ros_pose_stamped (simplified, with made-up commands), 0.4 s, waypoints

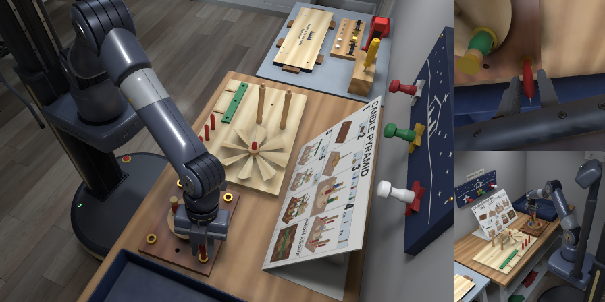R 615 -239 74, 10 -24 -97, 93 37 0, 25. Base. Camera 811 -456 774, -33 55 -77, 86 51 0
pose: {position: {x: 0.6153, y: -0.2395, z: 0.0743}, orientation: {x: 0.556, y: 0.821, z: -0.074, w: 0.109}}
gripper: {position: 0.0249}
base: {forward: 0.0000, left: 0.0000, turn_left: 0.000}

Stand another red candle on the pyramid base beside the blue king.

pose: {position: {x: 0.6101, y: -0.2261, z: 0.1195}, orientation: {x: 0.549, y: 0.825, z: -0.070, w: 0.110}}
base: {forward: 0.0001, left: 0.0001, turn_left: 0.000}
